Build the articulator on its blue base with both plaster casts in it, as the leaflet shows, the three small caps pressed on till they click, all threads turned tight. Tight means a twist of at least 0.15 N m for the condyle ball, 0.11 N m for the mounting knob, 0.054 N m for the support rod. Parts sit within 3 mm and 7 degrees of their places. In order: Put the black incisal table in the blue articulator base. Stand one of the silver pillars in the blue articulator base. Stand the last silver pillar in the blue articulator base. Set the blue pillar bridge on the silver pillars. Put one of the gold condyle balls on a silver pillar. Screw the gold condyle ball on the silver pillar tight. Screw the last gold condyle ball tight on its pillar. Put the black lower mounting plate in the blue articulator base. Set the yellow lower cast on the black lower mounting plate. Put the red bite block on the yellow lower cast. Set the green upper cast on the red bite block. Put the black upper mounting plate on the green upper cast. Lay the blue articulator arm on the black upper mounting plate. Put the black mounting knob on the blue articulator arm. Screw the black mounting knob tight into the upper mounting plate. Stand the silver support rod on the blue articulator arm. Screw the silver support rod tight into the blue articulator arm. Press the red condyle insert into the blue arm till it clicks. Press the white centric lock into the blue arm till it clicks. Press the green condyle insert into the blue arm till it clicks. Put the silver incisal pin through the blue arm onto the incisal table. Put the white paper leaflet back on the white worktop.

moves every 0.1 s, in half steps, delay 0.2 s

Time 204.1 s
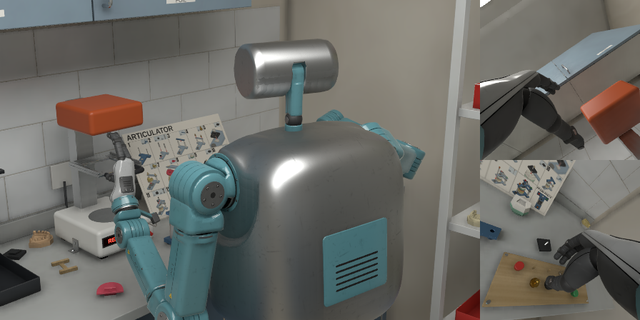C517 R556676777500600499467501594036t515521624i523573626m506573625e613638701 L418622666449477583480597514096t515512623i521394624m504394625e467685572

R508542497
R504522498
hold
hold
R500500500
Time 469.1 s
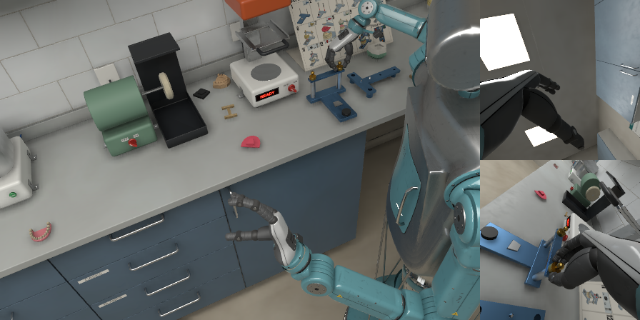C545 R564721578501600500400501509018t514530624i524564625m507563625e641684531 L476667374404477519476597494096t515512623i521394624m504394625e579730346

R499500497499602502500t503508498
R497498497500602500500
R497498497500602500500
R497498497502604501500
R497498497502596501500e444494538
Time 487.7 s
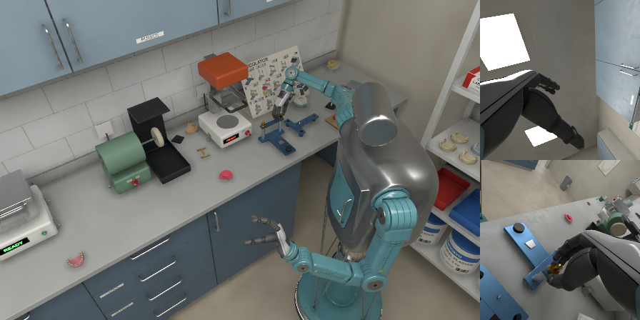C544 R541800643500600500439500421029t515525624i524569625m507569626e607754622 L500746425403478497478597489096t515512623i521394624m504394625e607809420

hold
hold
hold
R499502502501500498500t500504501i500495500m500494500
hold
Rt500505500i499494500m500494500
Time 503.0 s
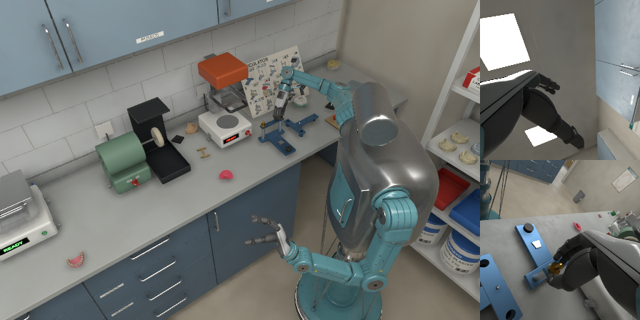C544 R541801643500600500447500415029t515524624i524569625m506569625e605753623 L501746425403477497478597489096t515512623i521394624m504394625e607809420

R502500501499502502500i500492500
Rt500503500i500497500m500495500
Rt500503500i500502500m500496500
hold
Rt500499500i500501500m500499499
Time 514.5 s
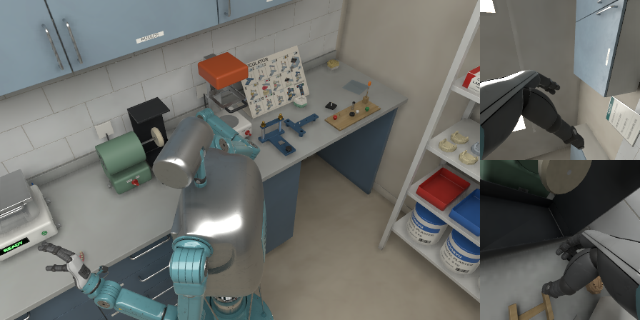C544 R419817613500600499408500539063t515508625i524586626m507586625e492782560 L344746402404477514476597493096t515512623i521394624m504394625e448809379

R450498565
R453498560
R462500549
R472500537
R483500520
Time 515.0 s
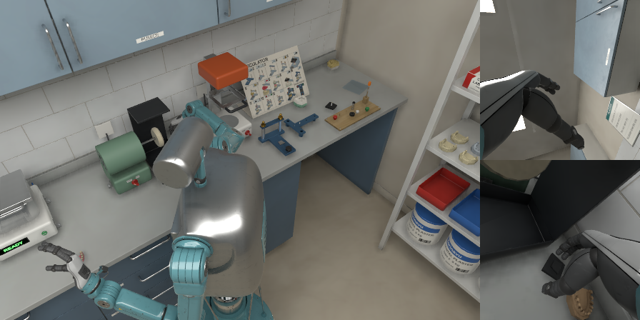C544 R406817630500600499408500539063t515508625i524586626m507586625e475774571 L344746402404478514476597493096t515512623i521394624m504394625e448809379

R494500506
hold
hold
R498520499
R498540499501502498500
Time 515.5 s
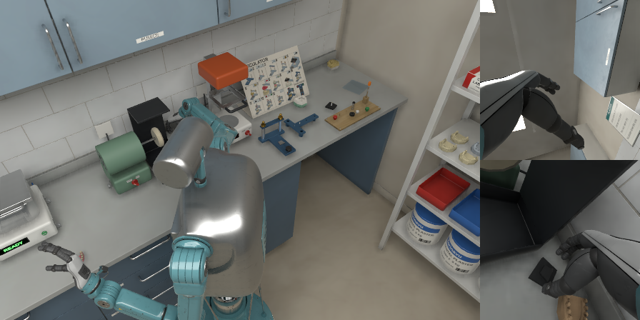C544 R403817634500600500408500539063t515508625i524586626m507586625e472772572 L344746402404477514476597493096t515512623i521394624m504394625e448809379

R498548499
R498542499
R500526500
hold
R501502498
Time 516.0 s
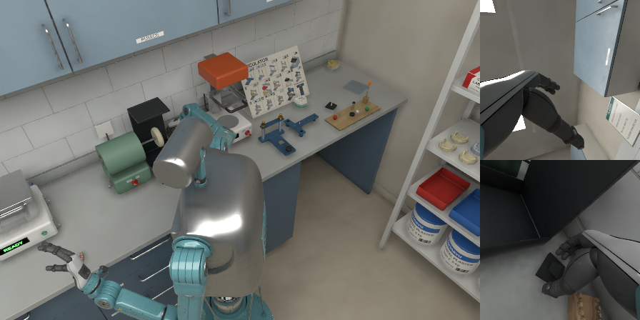C544 R403827633501600500408501540063t515508625i524586626m507586625e470775571 L344746402404478514476597493096t515512623i521394624m504394625e448809379

hold
Ri499500499
R500502500t500502500i500499500m500497500
R500504500t500508500i500493500m500492500
Rt500511500i500488500m500488500
Rt500510500i500489500m500489500
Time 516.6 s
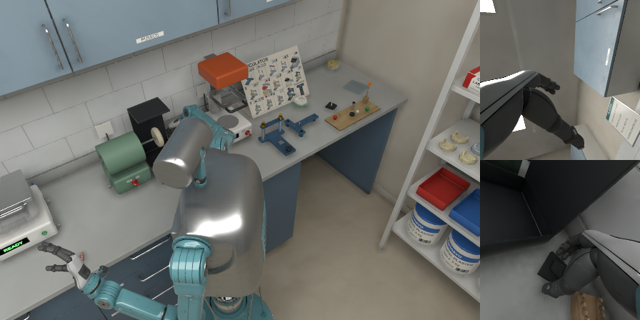C544 R403827633500600500408500540062t515509625i524585625m506586625e470775571 L344746402404477514476597493096t515512623i521394624m504394625e448809379

Rt501504500i500497500m500498500
Rt501516497i499494499m500495498
R503506499t502527494i499489498m499490497
Rt502528493i498487498m499488497
Rt502529493i498483497m500485496
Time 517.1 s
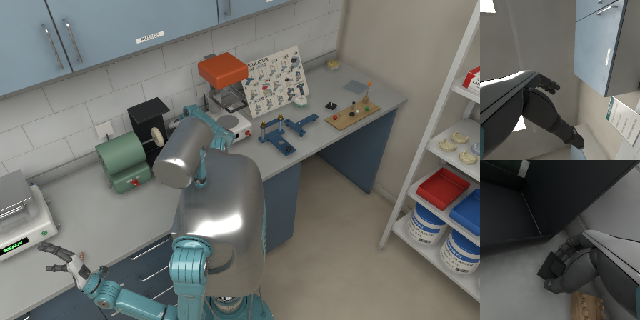C544 R403827633500600500408500540047t515517624i524579625m506578625e470775571 L344746402404477514476597493096t515512623i521394624m504394625e448809379

hold
R500502500
R500484500i499483497m499485496
R505462496
R518454478
R533460455
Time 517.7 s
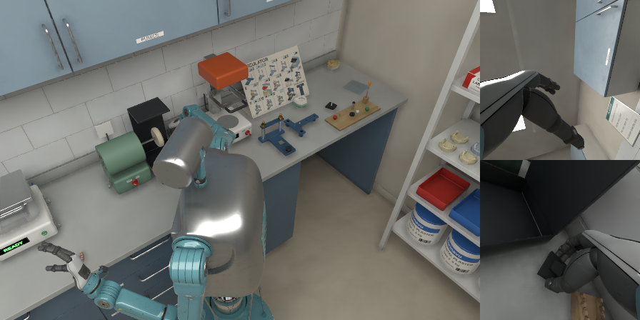C544 R403825633501600500408500540046t515517624i524578625m507577625e472774571 L344746403404478514476597493096t515512623i521394624m504394625e448809379

R545476439
R551490433
R554498430
R555498428
R554500430500498500500
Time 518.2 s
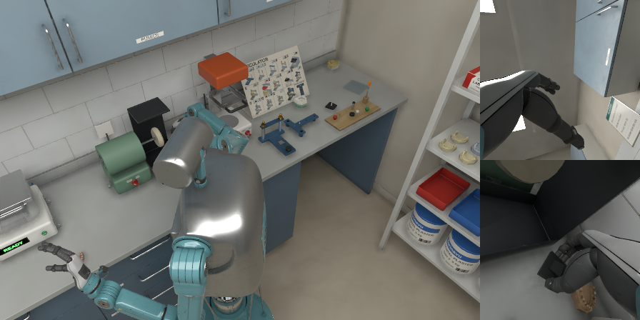C544 R414818620500600501408500540046t515517624i524578625m506577625e490780562 L344746402404477514476597493096t515512623i521394624m504394625e448809379

R552500429
R550498428
R550496428
R552490429
R551484430
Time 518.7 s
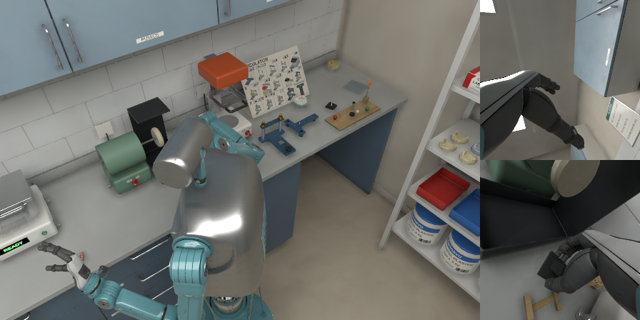C544 R429817601500600502408500539046t515517625i524578625m506577625e507785546 L344746402404477514476597493096t515512623i521394624m504394625e448809379

R542480437
R534482446
R522488469
hold
R500500500
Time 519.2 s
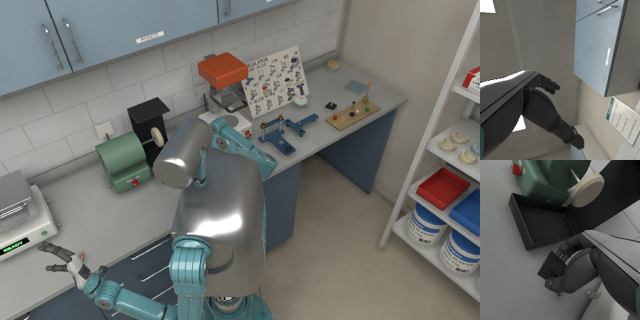C544 R441813584500600501408500539046t515517625i524578625m506577625e517784533 L344746402404477514476597493096t515512623i521394624m504394625e448809379

hold
hold
hold
R500486500
R500474500
R500480500
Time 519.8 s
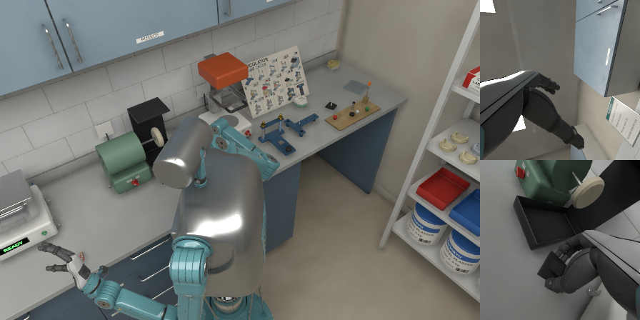C544 R441812584500600501408500539046t515517625i524578625m506577625e517783534 L344746402404477514476597493096t515512623i521394624m504394625e448809379

hold
Rt504529492
hold
B500500499
B500502491
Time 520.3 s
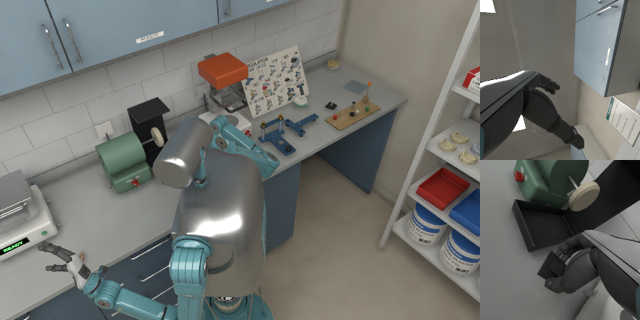C544 R441809584500600501408500539046t515517624i524578625m506577625e518782535 L344746402404477514476597493096t515512623i521394624m504394625e448809379

B498504478
B497507463
B496510449
B495512439
Rt501529492 B494513434
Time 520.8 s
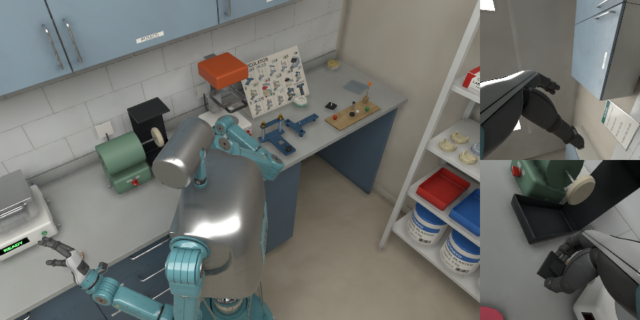C544 R454809584500600501412500547046t516517624i524578625m506577625e528782526 L342746411405477523476597495096t515512623i521394624m504394625e441809379

B494513433
B494512435
B495511441
B496510450
B497507463
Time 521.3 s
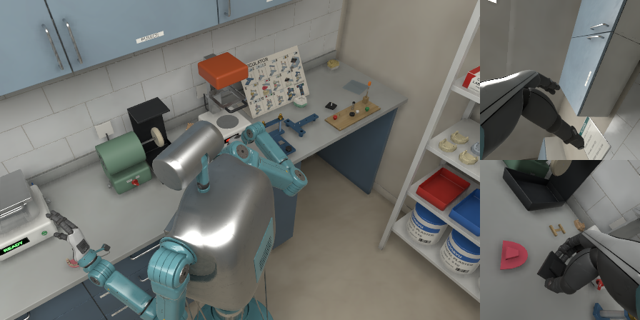C544 R491809577500600501426500567046t515517624i524578625m506577625e548783502 L339746438414477546475597502096t515512623i521394624m504394625e428809381

B498504478
hold
hold
hold
hold
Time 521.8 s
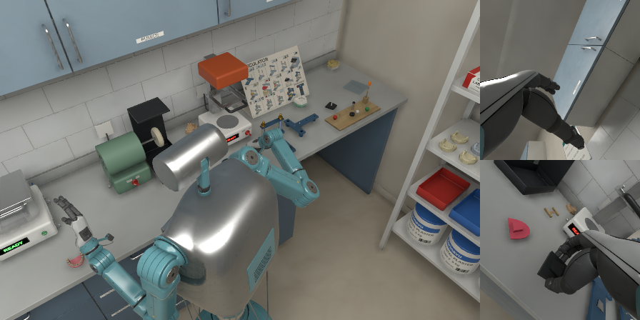C544 R505809571500600501433500574046t515517624i524578625m506577625e553783494 L340746448419477554476597504096t515512623i521394624m504394625e424809383

hold
R512500515500516500500
R524500529500532500500
R530500535500536500500
R530500535500536500500
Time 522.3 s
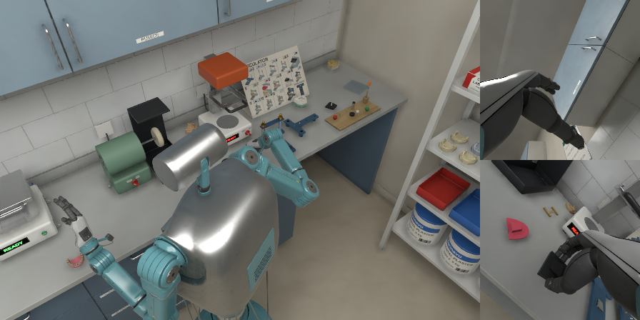C544 R506809574501600500439500579046t515517624i524578625m506577625e552783495 L340746448419477554476597504096t515512623i521394624m504394625e424809383

R528498534500538500500
R528498534500538500500
R528500534501536498500
R528500534501536498500
R527500536500536500500
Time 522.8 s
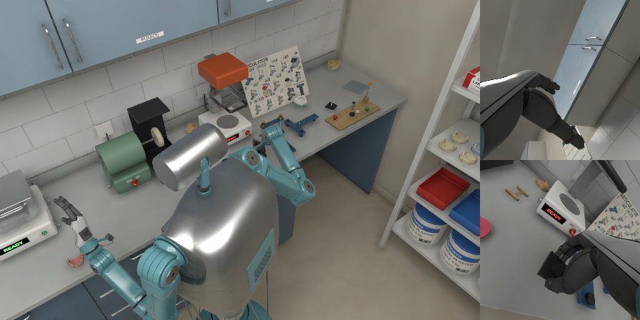C544 R514809583500600500470500595046t515517624i524578625m506577625e550786500 L340746448419477554476597504096t515512623i521394624m504394625e424809383

R528500534500536500500
R528500534501538498500
R528498534501538498500
R528500534500536500500
R528500534500536500500
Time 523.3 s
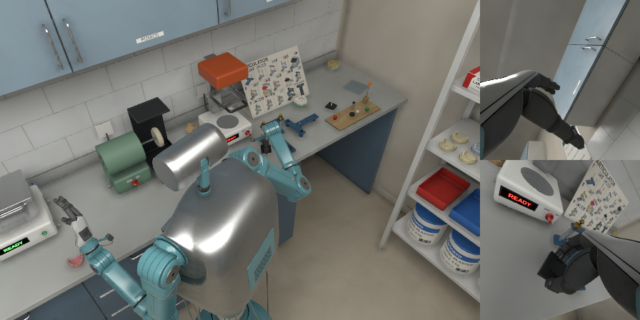C544 R521809593500600500505500600046t515517624i524578625m506577625e546788507 L340746448419477554476597504096t515512623i521394624m504394625e424809383

R528500534501536498500
R528498534501536498500
R528500534500538500500
R528500534500538500500
R527500536501536498500
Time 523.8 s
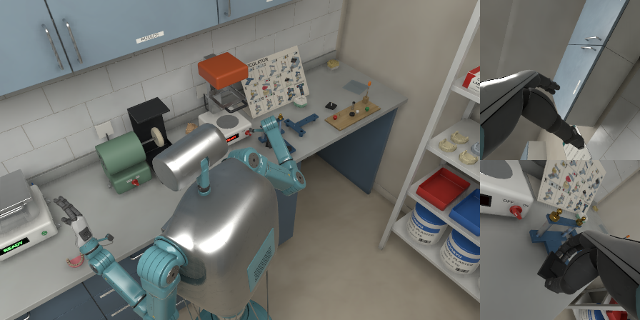C544 R529808602500600499538501592046t515517624i524578625m506577625e541788517 L340746448419477554476597504096t515512623i521394624m504394625e424809383

R528500534501536498500
R528500534501536498500
R528502534501536498500
R526508533500536500500
R523514531502536501500
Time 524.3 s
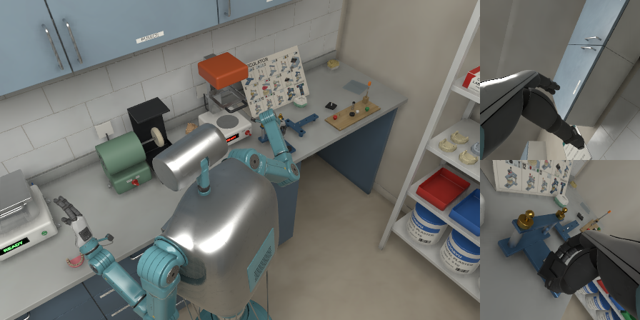C544 R536809612500600500567500574046t515517624i524578625m506577625e536786528 L340746448419477554476597504096t515512623i521394624m504394625e424809383

R516524520501528498500
R507532507501518498500
R502522501
hold
hold
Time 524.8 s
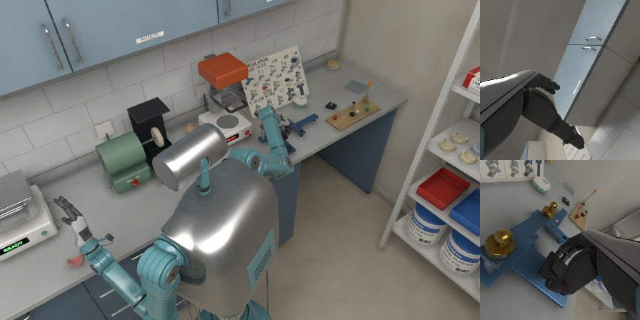C544 R541815617500600500584500555046t515517624i524578625m506577625e532785533 L340746448419478554476597504096t515512623i521394624m504394625e424809383

R501512503
R501524503e501500498
R501526503501502498500e502502497
R502524501
hold
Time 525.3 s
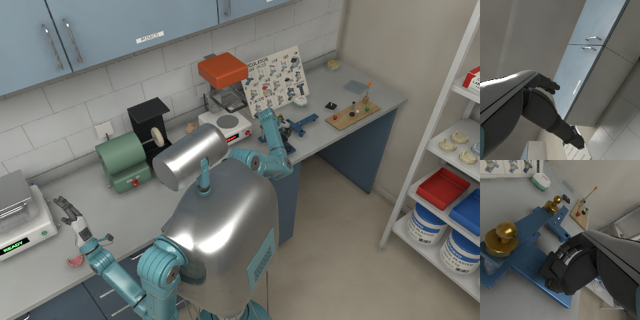C544 R541818618500600500584500555046t515517624i524578625m506577625e532785533 L340746448419477554476597504096t515512623i521394624m504394625e424809383

R500504500
hold
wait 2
R502502501498500499500
R502506501
R500508500
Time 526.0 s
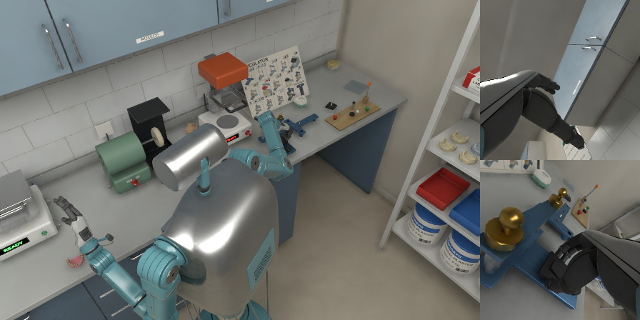C544 R541821618501600500584499554046t515517624i524578625m506577625e532786533 L340746448419477554476597504096t515512623i521394624m504394625e424809383

R500508500
R500508500
R500506500500496500500
R500504500500492500500
hold
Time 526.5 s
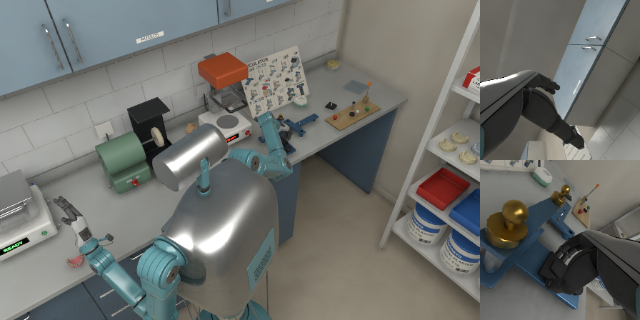C544 R541822618501600500584499554046t515517624i524578625m506577625e532786533 L340746448419477554476597504096t515512623i521394624m504394625e424809383

hold
Rt502522496i499488498m500489497
Rt501508499i499496499m500496499
Rt500499500i500501500m500501500
Rt500499500i500501500
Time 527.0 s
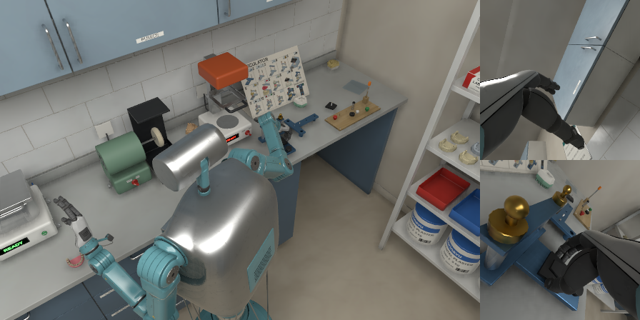C544 R541822618501600500582499557047t515516624i524578625m506577625e532786532 L340746448419477554476597504096t515512623i521394624m504394625e424809383

Rt500499500i500502500m500502500
Rt500499500i500503500m500503500
Rt500494500i500506500m500506500
Rt500491499i500507500m500511500
Rt500492500i500504500m500511500
Rt500498500i500501500m500505500
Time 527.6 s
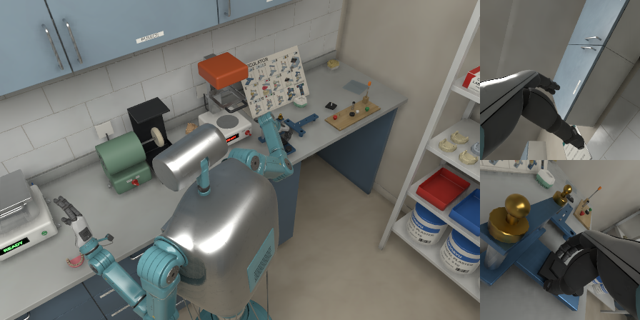C544 R541822618502600500582499557057t515510624i524584625m506581625e532786532 L340746448419477554476597504096t515512623i521394624m504394625e424809383

R500496500m500499500
R500478500t500502500m500497500
R500458500500498500500
R499438497500488500500
R501422491500478500500
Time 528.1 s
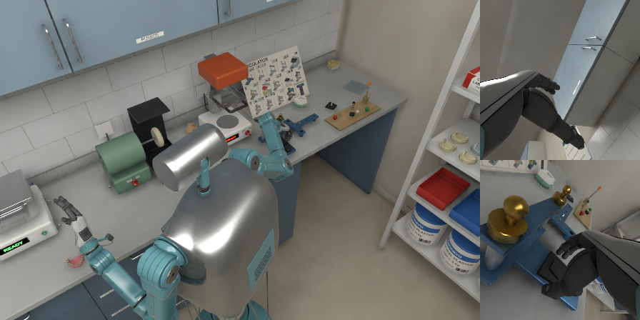C544 R541820618501600500582499557065t515506624i524587625m506587625e533785533 L340746448419477554476597504096t515512623i521394624m504394625e424809383

R499414483500472500500
R499412476499468502500
R499412471499466502500e531478489
R499412471500466500500e529476492
R499412468500466500500e524476499
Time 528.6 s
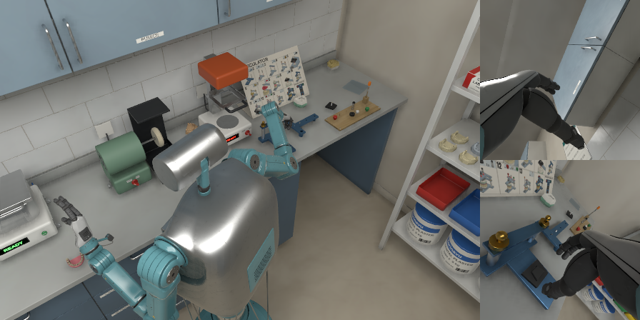C544 R541798614501600501567499575065t515507624i524586625m506587625e540781530 L340746448419477554476597504096t515512623i521394624m504394625e424809383

R499414468497466501500
R499414468497466501500
R499414471499468502500
R500424474499472502500e524460508
R499440478499478502500e532456499
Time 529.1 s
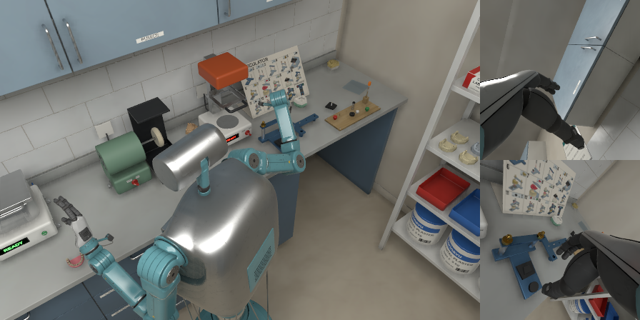C544 R541774605501600501539499592065t515507624i524586625m506587625e545774532 L340746448419477554476597504096t515512623i521394624m504394625e424809383

R499466487500488500500e520472498
R499490497500496500500e507490500
hold
hold
hold
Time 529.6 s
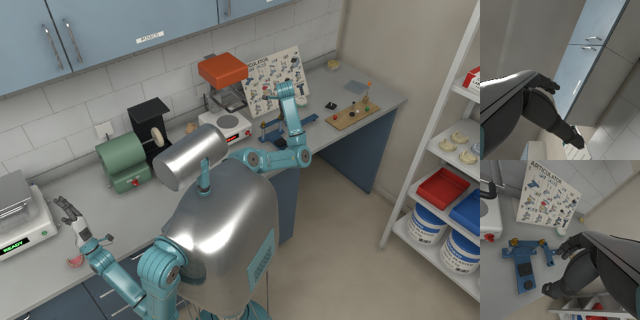C544 R541764601500600500526500596065t515507624i524586625m506587625e549768531 L340747448419478554476597504096t515512623i521394624m504394625e424810383

B496496500
B490489500
B482481499
B475473498
B470467498
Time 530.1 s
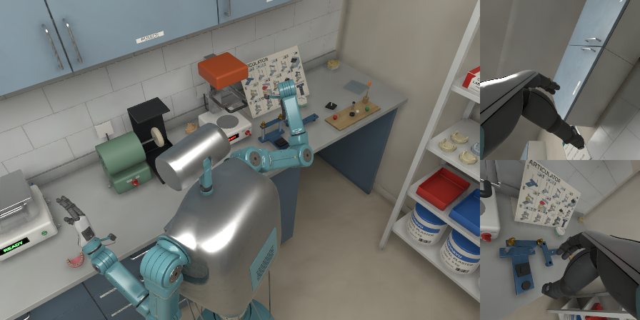C544 R546763603500600500527500596065t515507624i524586625m506587625e555768533 L345747450419478554476597504096t515512623i521394624m504394625e429810384

B465462498
B461458498
B458454498
B457453498
B457453498
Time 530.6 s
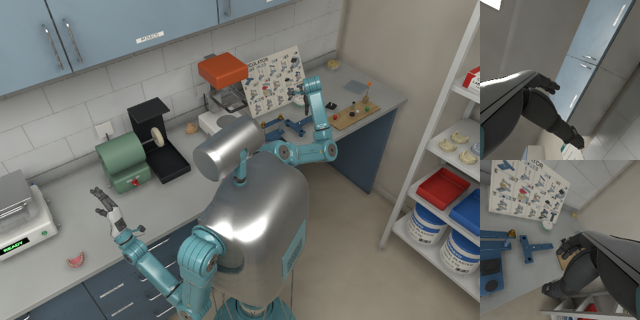C544 R577764612500600500528500596065t515507624i524586625m506587625e585768542 L374746460419477555476597504096t515512623i521394624m504394625e458810394

B457454498
B459457498
B463460498
B468465498
B473471498
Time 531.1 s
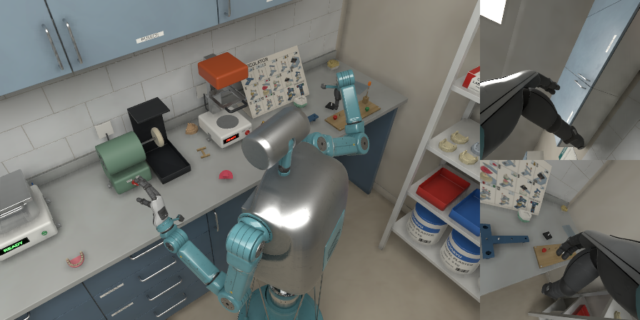C544 R612764621500600500528500596065t515507624i524586625m506587625e618768551 L408746471420477555476597504096t515512623i521394624m504394625e490810404

B479478499
B486485499
B494492500
B499496500
B499494501
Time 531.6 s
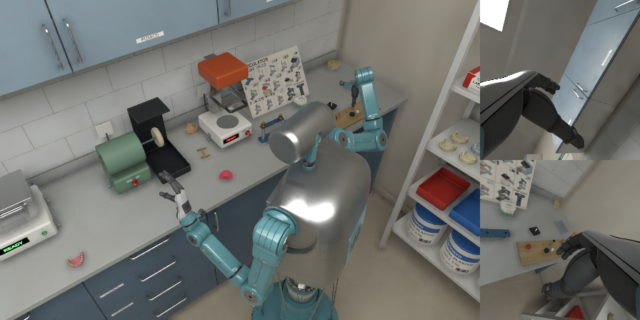C544 R627764625500600500529500596065t515507624i524586625m506587625e633768555 L423746476420477556476597504096t515512623i521394624m504394625e505810409

B498487503
B497479504
B496472505
B495466506
R500500500 B494460508
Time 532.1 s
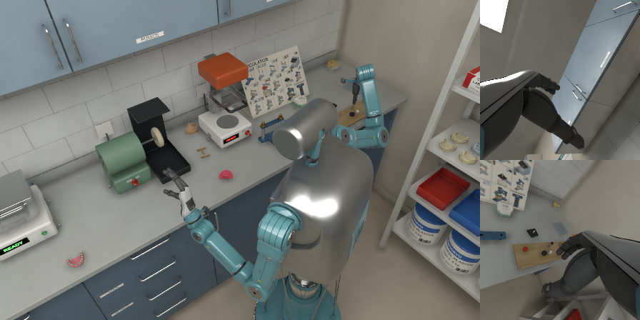C544 R630764633500600500528500596065t515507624i524586625m506587625e637768563 L427746481419477555476597504096t515512623i521394624m504394625e511810415

B494455509
B493450510
B493446510
B493442511
B492439512
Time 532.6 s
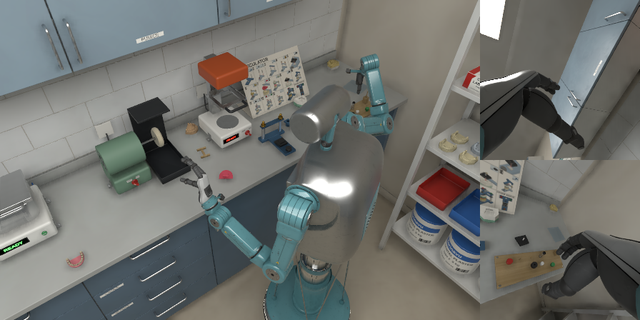C544 R640763656500600500524500597065t515507624i524586625m506587625e650768586 L443746497417477552476597503096t515512623i521394624m504394625e529810434

B491436512
B491433512
B491432513
B491431514
B491431514
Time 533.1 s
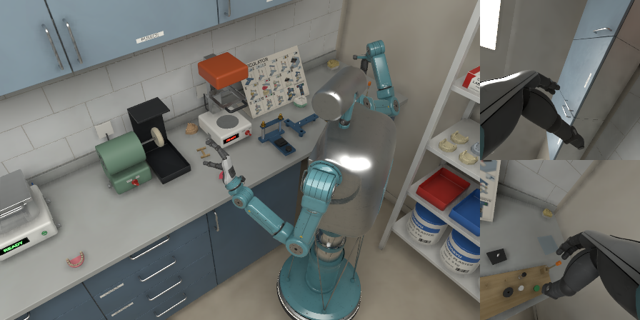C544 R653764689500600500520500598065t515507624i524586625m506587625e666768620 L464746521415477548475597502096t515512623i521394624m504394625e552810462

B492431513
B492432513
B491434512
B491437512
B492440512
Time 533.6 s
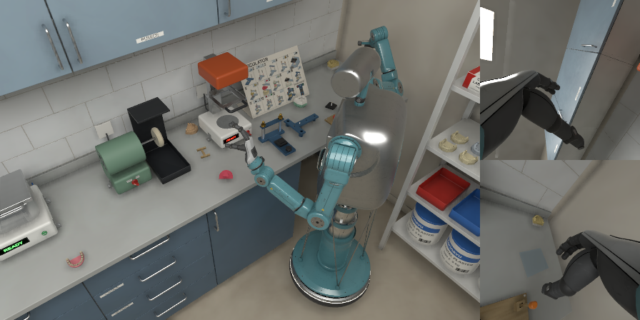C544 R664764725500600500514500599065t515507624i524586625m506587625e682768656 L484746547413478543475597501096t515512623i521394624m504394625e576810493

B493444511
B493448510
B494452509
B494457508
B495463507
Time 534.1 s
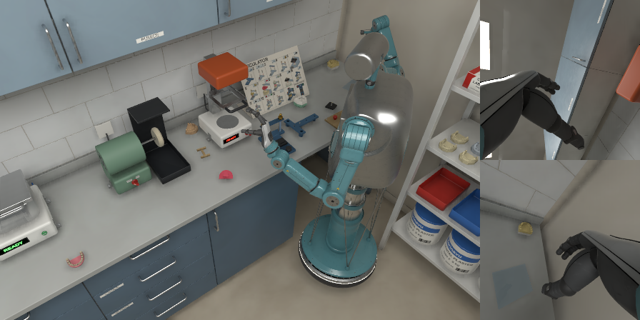C544 R673764754500600500510500599065t515507624i524586625m506587625e692768686 L500746569411477540475597500096t515512623i521394624m504394625e594810518

B496470506
B497476505
B497482503
B498489502
hold
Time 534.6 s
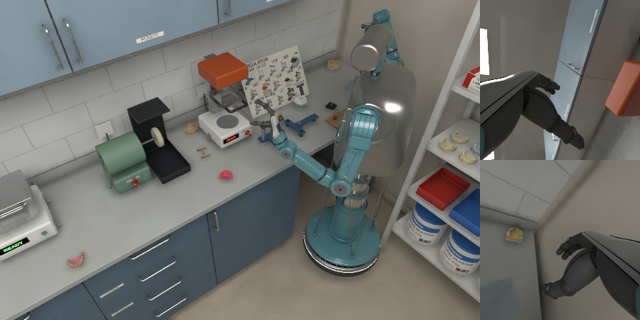C544 R676764769500600500508500600065t515507624i524586625m506587625e698768702 L508746580410478538475597499096t515512623i521394624m504394625e603810532

hold
hold
hold
hold
R487516518501510503500t500496500i500505500m500504500e506494499
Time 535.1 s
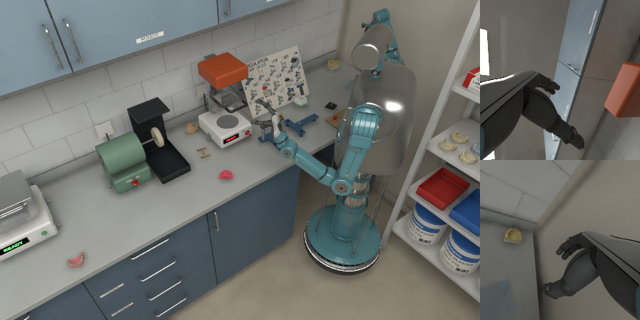C544 R676764769500600500508500600065t515507624i524586625m506587625e698768702 L508746581410477537475597499096t515512623i521394624m504394625e603810532

R470534533500522504500t500493500i500507500m500507500e505488503
R463544543501528506500i500506500
R460548548501530506500
R458548549503530507500
R459546547504530505500
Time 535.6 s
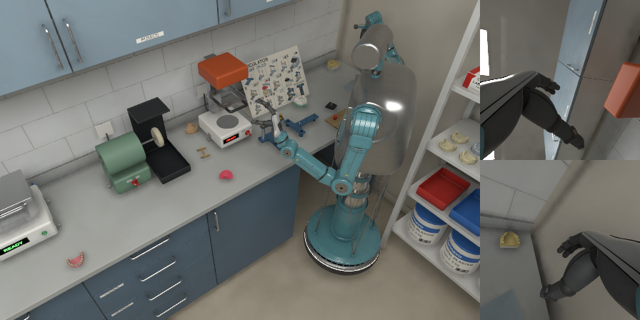C544 R669772778496600501527500596078t515500624i524593625m506593625e696767705 L508746581410477537475597499096t515512623i521394624m504394625e603810533

R459546547504530505500
R459548547503530507500
R459548547503530507500
R459548547506530506500e466480531
R459548547506530506500
